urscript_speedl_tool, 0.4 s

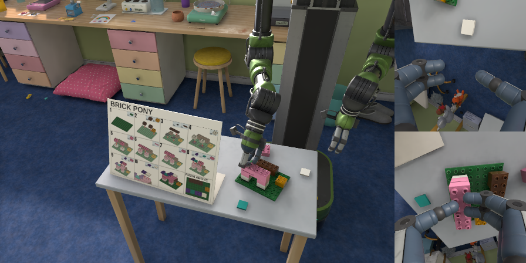R 144 760 713, 0 100 0, 60 0 80, 6, tips 0 -11 130, 12 12 131, -12 12 131. L 440 755 755, -34 82 -46, 30 55 78, 43, tips 0 31 129, 12 -29 131, -12 -29 131. Base. Camera 848, -3 65 76, 100 5 0

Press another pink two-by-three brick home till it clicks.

speedl(in_tool([0.001, 0.001, 0.007, 0.00, 0.00, 0.00]), a=5) # right
rq_move(255) # right
set_thumb([0.000, 0.008, 0.000]) # right
set_index([0.000, -0.014, 0.000]) # right
set_middle([0.000, -0.014, 0.000]) # right
speedl(in_tool([0.042, 0.014, 0.000, -0.31, -0.17, -0.99]), a=5) # left
rq_move(168) # left
set_thumb([0.000, 0.000, 0.000]) # left
set_index([0.000, 0.000, 0.000]) # left
set_middle([0.000, 0.000, 0.000]) # left
set_base([0.000, 0.000, 0.000])
